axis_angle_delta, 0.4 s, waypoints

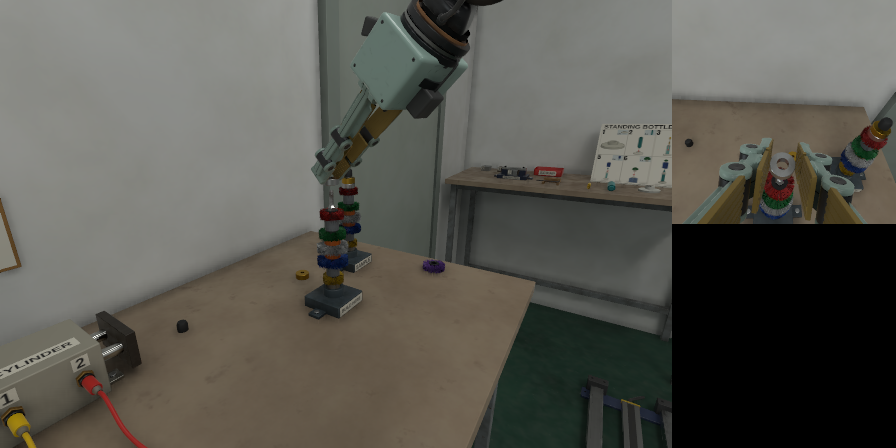R 621 -434 262, 70 -10 -70, -14 -99 0, 28. Camera 266 49 351, 56 -77 -30, -81 -58 -2

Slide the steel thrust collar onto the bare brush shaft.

position: 0.1 -0.1 -2.2; rotation: 0.22 0.59 0.78 0.1; gripper: 0.1
